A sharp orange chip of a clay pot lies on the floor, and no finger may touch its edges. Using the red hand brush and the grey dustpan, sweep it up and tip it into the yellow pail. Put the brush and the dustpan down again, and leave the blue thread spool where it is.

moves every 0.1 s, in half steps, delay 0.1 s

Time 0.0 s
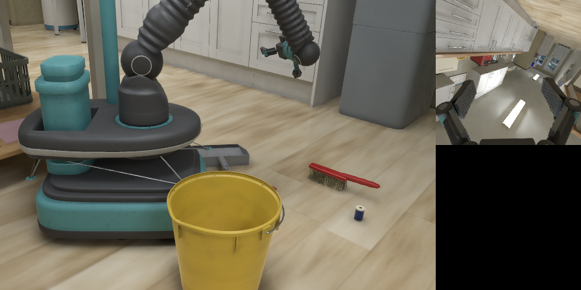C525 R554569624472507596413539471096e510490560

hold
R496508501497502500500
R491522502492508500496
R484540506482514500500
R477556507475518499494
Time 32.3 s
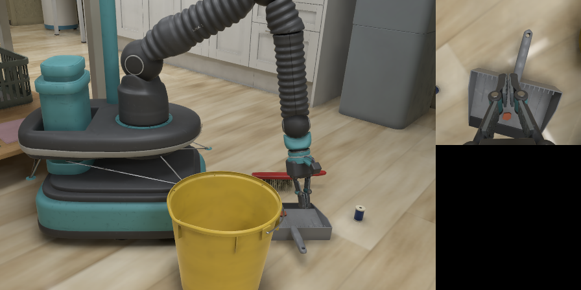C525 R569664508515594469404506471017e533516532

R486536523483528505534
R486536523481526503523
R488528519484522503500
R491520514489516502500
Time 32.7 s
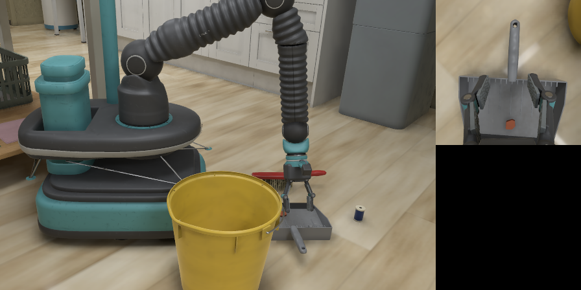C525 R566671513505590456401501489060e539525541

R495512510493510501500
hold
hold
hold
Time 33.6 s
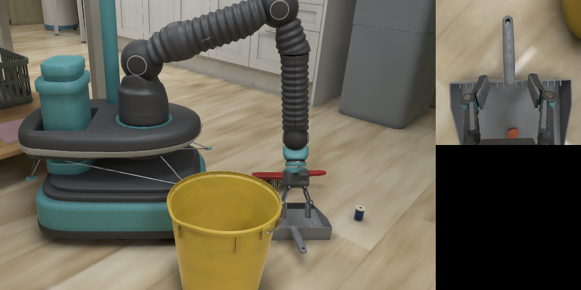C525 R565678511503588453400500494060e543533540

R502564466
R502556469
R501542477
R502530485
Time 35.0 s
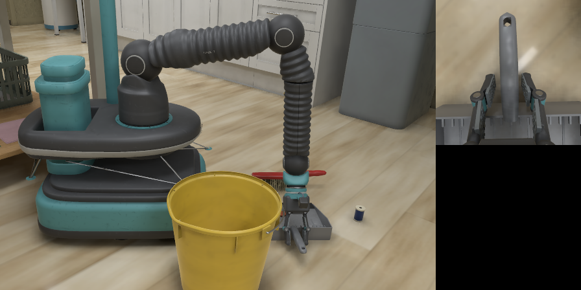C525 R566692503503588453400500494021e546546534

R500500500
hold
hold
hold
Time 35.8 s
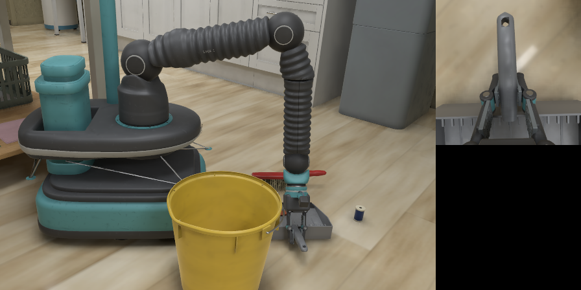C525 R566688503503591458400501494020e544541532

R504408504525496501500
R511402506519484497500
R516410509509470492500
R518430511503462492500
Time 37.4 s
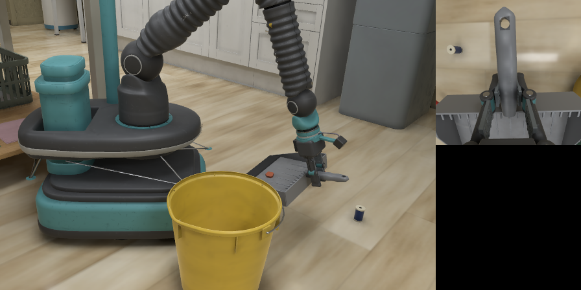C525 R577640509530595493438514423020e517499527

R502456496501500510500
R500442492499508511500
R495430486496518514500
R486414475494530514500
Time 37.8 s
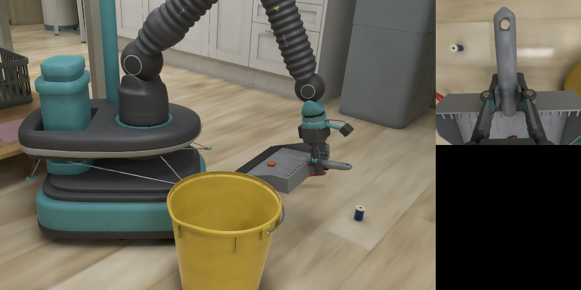C525 R577628507522597490433508426020e511493530

R475408463494538511500
R465408451494538505500
R454412442496534504500
R446420436497530503500
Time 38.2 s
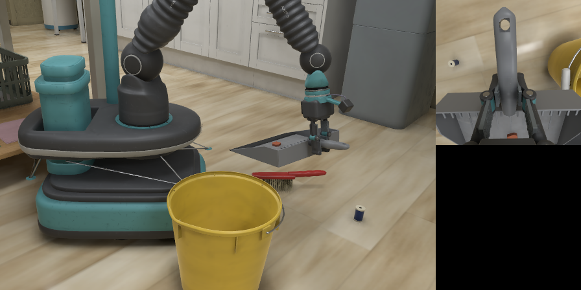C525 R570609497514597480416501446020e498484532

R440428430499528501500
R433438425501526501500
R429448424504526502500
R427458421503526500500
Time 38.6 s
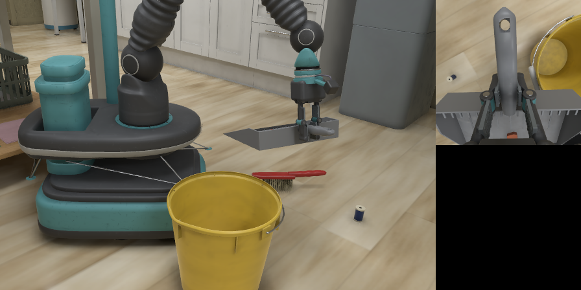C525 R556596481510597478407501464020e485478530

R424468418501526501500
R421484415503526503500
R421498415503526503500
R421510415503526500500
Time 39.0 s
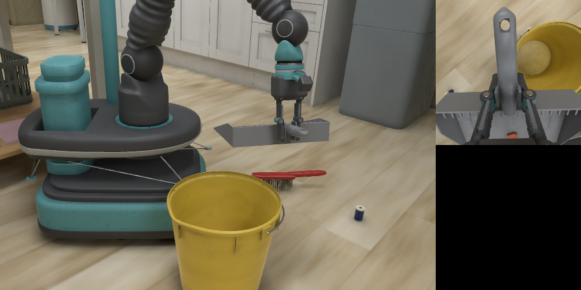C525 R539592464505597478402501482020e478476526

R420518416503528500500
R420522416503528500500
R420524416501528501500
R421526418504526502500
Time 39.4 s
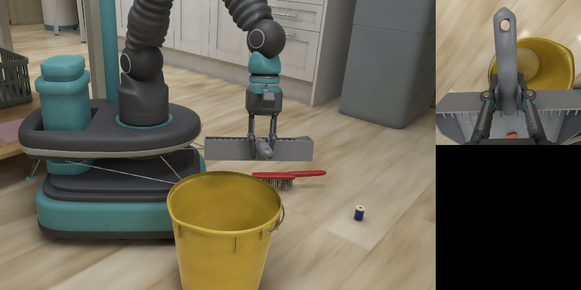C525 R522596446501598478400501502020e475478517

R420526419504526502500
R421526418503524500500
R421528418503524500500
R420528416503524500500
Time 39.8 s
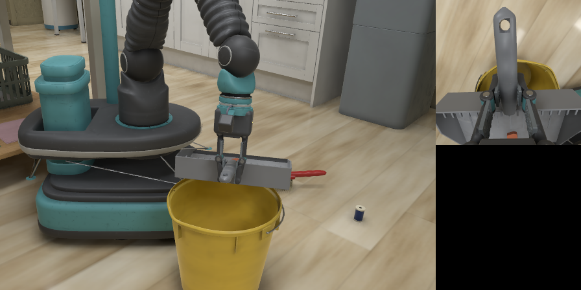C525 R505601428496598480402500521020e472482505

R418528417503522500500
R420528419501520499500
R421528418501520499500
R424526418503518500500
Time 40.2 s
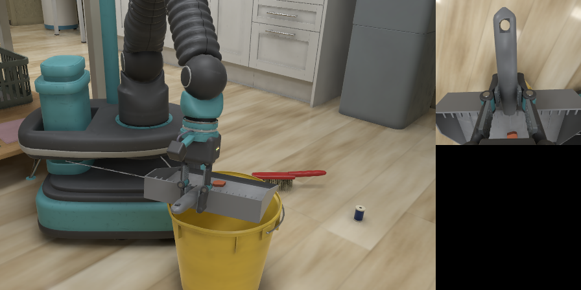C525 R487607411494598482407500536020e467489492

R429524424503516500500
R444518440500512500500
R461512457500508500500
R482506476
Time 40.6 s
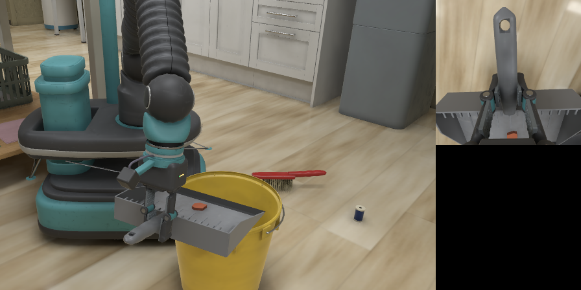C525 R475611398491598483410500544020e462495483

R495504494501502499500
R500500500
hold
R501496501
R503478506500500500500
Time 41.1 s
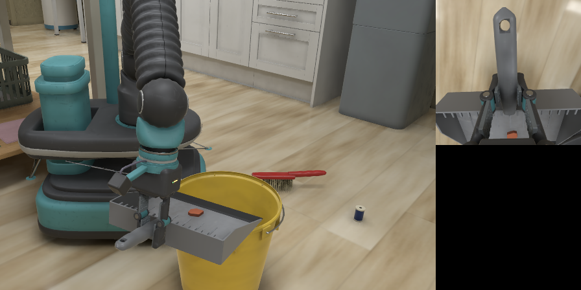C525 R474611397491598483411500545020e462496482

R506454513494500503500
R513426523487500506500
R518408532480500510500
R520408541472500514500
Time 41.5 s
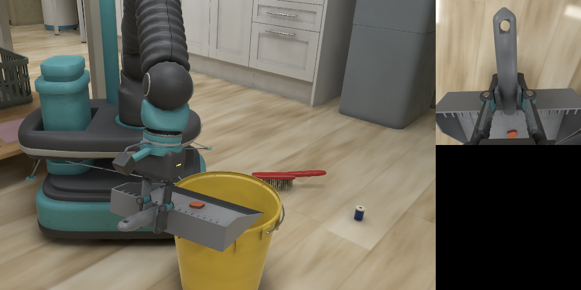C525 R476600400488596476411500545020e463487493

R521420545469500517500
R524432548468500518500
R527436551466500516500
R529440557466500516500
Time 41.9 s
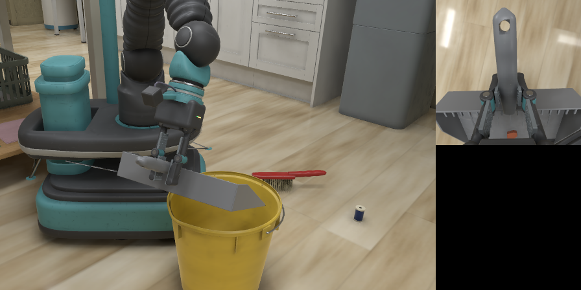C525 R481584410476585453411500545020e464477512

R530444561468500515500
R533450564468500515500
R534454569468502518500
R537458572468502518500
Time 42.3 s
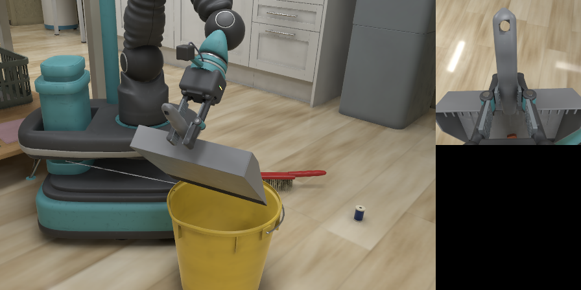C525 R488572423467567433411500545020e465473526

R538464573466500516500
R538470576466500516500
R539476577466500516500
R539482580466500516500
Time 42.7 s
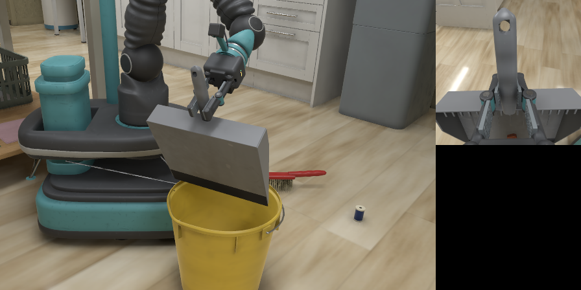C525 R496565440459543419411500545020e469472532

R541488582466502516500
R541494582468502518500
R539500577468502518500
R530502561475502514500
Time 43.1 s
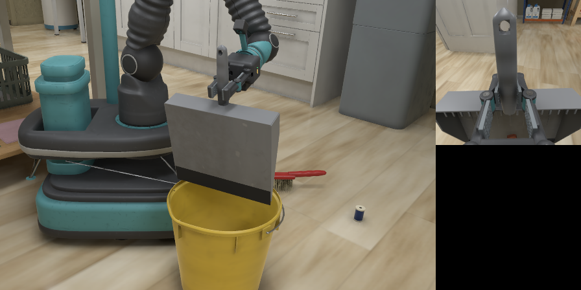C525 R505562457456516412411500545020e482476534

R520502541482502510500
R510502520
hold
R497500500500500500500
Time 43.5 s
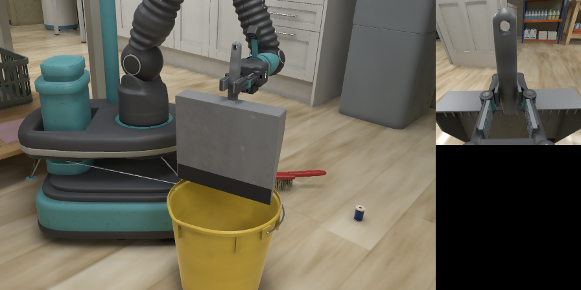C525 R509563465455504411411500545020e489478535

R499500499
R500500500499500501500
hold
hold
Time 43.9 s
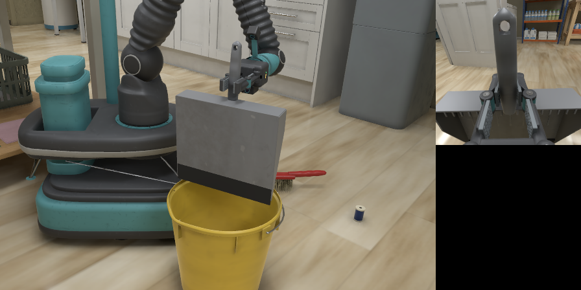C525 R509563465455503411411500545020e489478535

R499500499504506496500
R497502497512510492500
R499502496518514490500
R497500497522516486500
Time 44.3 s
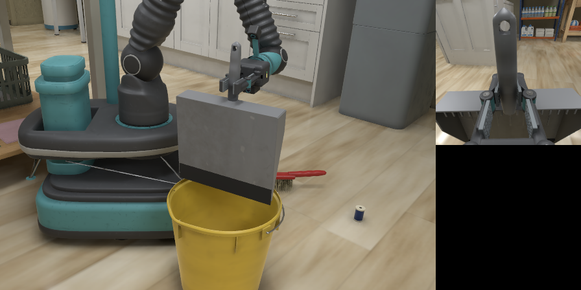C525 R509563464451510414413500550020e487477535

R499502499525518483500
R501504499525516480500
R506506500527516479500
R507506502525514477500
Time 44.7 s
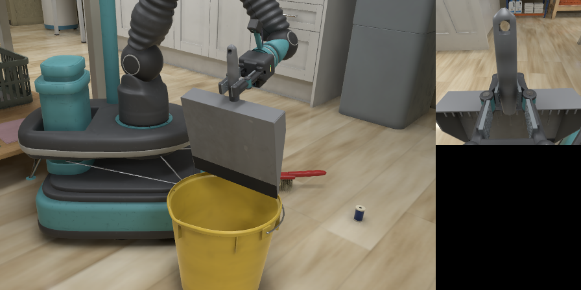C525 R509564464443532424420500560020e481475536

R508510503525514477500
R511514506527512476500
R518520511527510476500
R522526515526510475500
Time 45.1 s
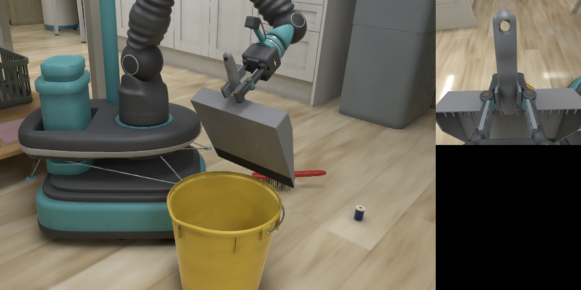C525 R511567465444556439427501568020e477474535

R531536520527510476500
R541546525527506476500
R552562534524498484500
R560572540520490493500
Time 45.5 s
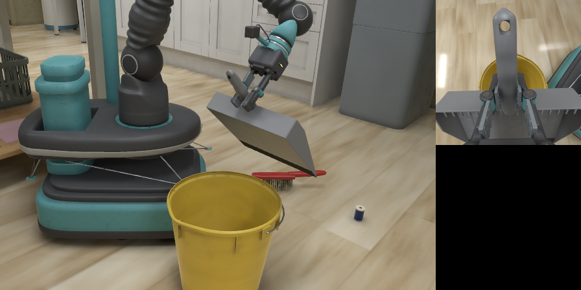C525 R518576470453575454430500572020e480475533

R564580545517486495500
R565580546516486494500
R565580546517488492500
R563580546518490490500
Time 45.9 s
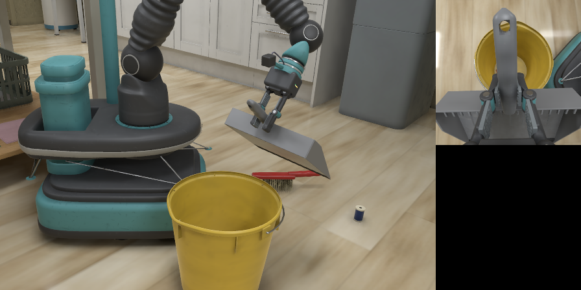C525 R532593479459582460424494565020e493481531

R561582545519492488500
R560584543521490487500
R559588542519486488500
R553586538518480490500
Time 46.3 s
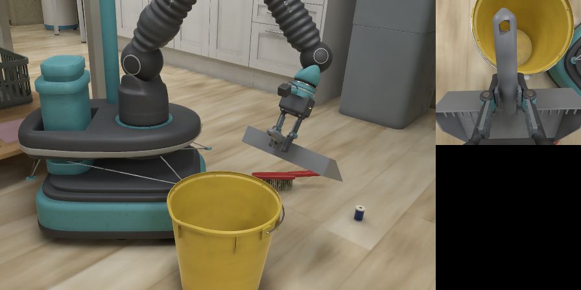C525 R546611488469590469419492559020e505488530

R545582532516470494500
R538574525513464496500
R533570522511462498500
R529570520511462498500
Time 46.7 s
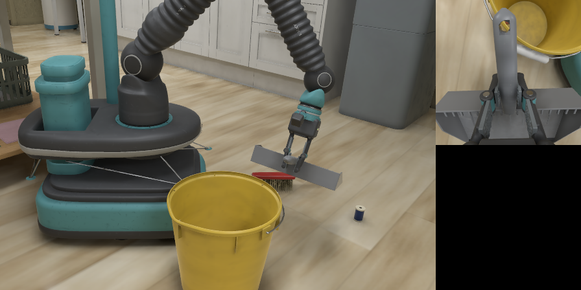C525 R555628495478593472408490539020e515497529

R527582519513466494500
R527596519518472490500
R524602518521474487500
R523604517521472487500
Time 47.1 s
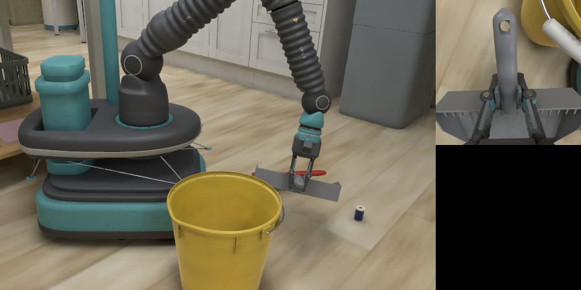C525 R561647499488597477402491515020e524508526

R523606517518474487500
R519608515515478490500
R511608512512484492500
R505606509510490496500
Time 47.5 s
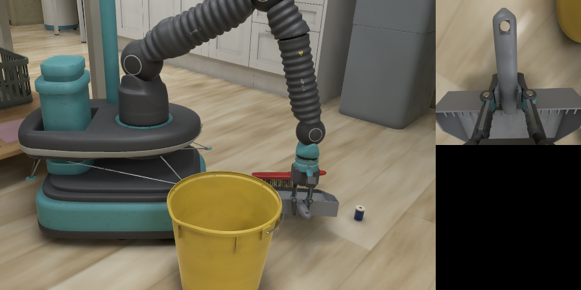C525 R566670502499599487400499497020e534525521

R500592506
R499572501
R497548500
R497530500
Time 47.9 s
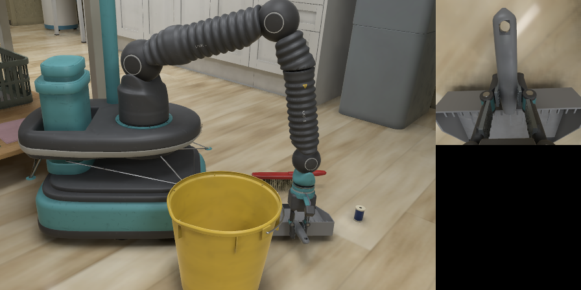C525 R566688503500600491400500494020e539539518

R501516499
hold
hold
hold
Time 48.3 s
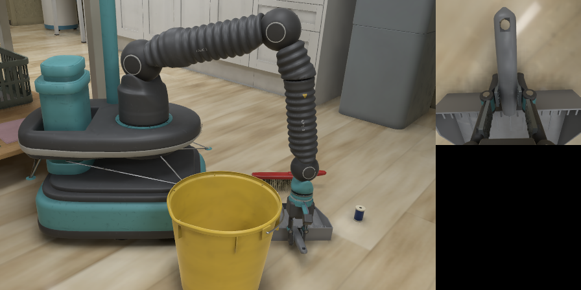C525 R566691503500600491400500494020e540541517

hold
hold
R503496500
hold
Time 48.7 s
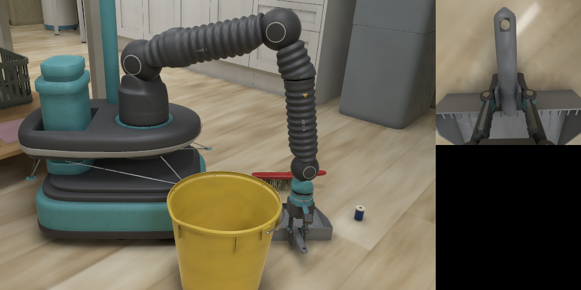C525 R566691503500600491400500494020e540541518

hold
hold
R499500499501500499539
hold
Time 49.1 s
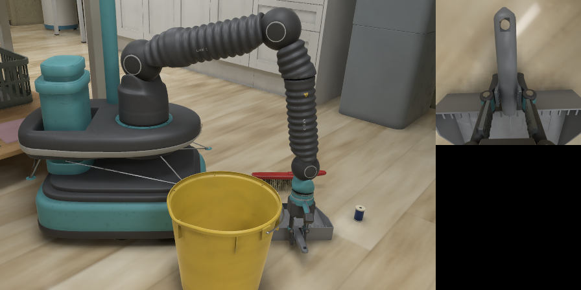C525 R566691503501600490400500494020e540541518

R499498501
hold
hold
hold
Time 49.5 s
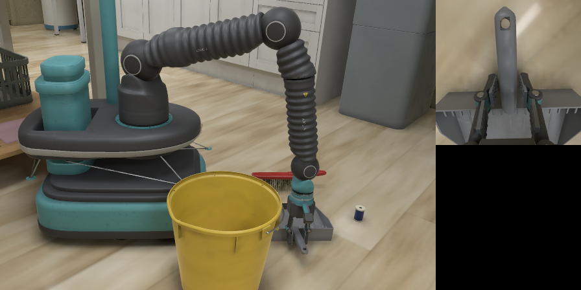C525 R566691503501600491400500494051e540540518

hold
hold
R500498500
R500480500
R500456503
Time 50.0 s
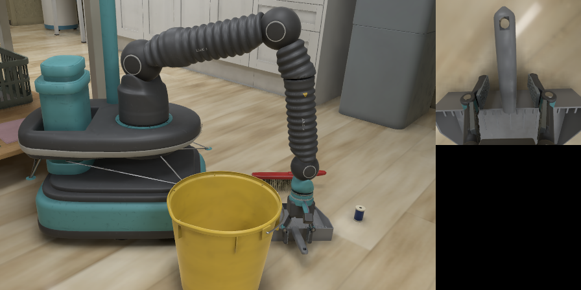C525 R566690503501600491400500494059e539539518

R500426506
R500408506
R500400506
R498406507
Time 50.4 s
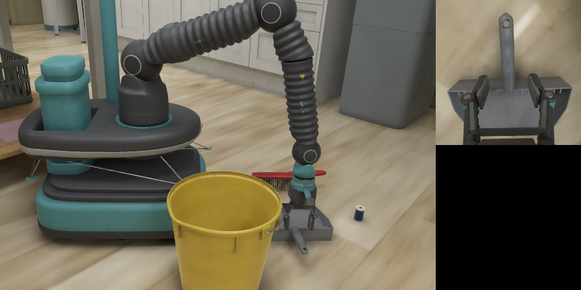C525 R566674504501600491400501494059e533523521

R500428506
R500452503
R500476503
hold
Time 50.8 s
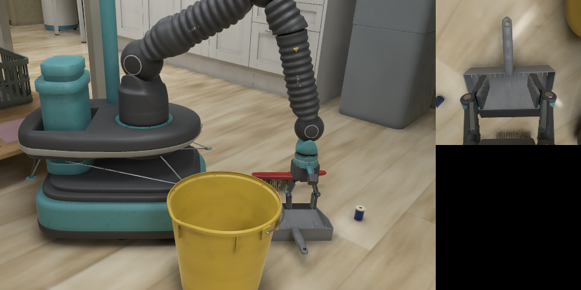C525 R566660505501600491400501494059e528514523

hold
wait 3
R500502500
hold
hold
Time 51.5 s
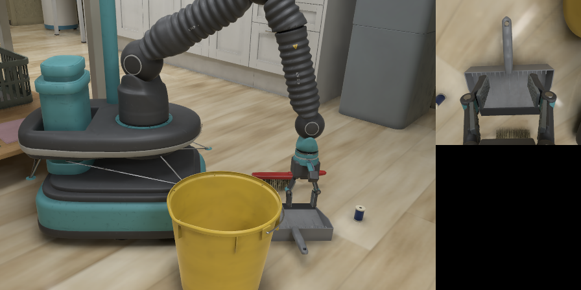C525 R566660505501600491400500494059e528514523

hold
hold
hold
hold
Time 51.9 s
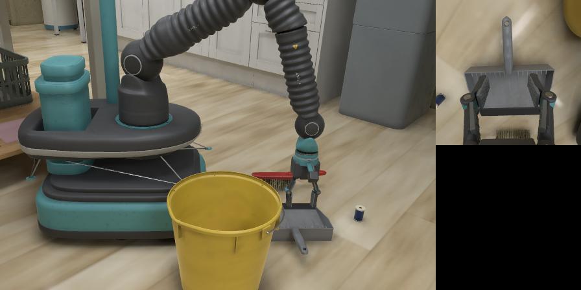C525 R566660505501600491400500494059e528514523

hold
hold
hold
hold
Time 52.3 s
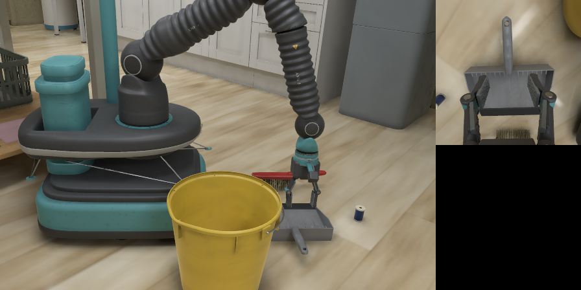C525 R566660505501600491400500494059e528514523

done
